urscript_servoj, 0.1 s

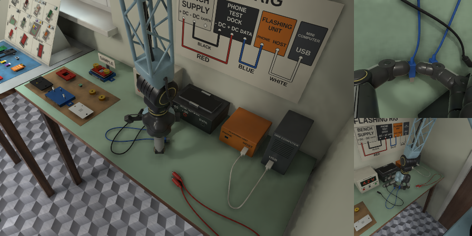R joints 18 49 14 121 -6 5 -52, 625 -12 10, 14 15 -98, 65 73 21, 9, tips 0 -17 158, 30 119 162, 0 15 161, -30 125 157. Torso joints 579. Camera 248 -457 676, 52 50 -69, 71 -70 3
servoj([0.3175, 0.8491, 0.2465, 2.1157, -0.1121, 0.0799, -0.9004])
rq_move(241)
set_thumb([0.000, -0.017, 0.158])
set_index([0.030, 0.119, 0.162])
set_middle([0.000, 0.015, 0.161])
set_ring([-0.030, 0.125, 0.157])
set_torso([0.579])

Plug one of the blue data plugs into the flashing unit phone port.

servoj([0.3215, 0.8422, 0.2393, 2.1397, -0.0995, 0.0570, -0.8855])
rq_move(255)
set_thumb([0.000, -0.015, 0.156])
set_index([0.030, 0.118, 0.163])
set_middle([0.000, 0.009, 0.157])
set_ring([-0.030, 0.118, 0.163])
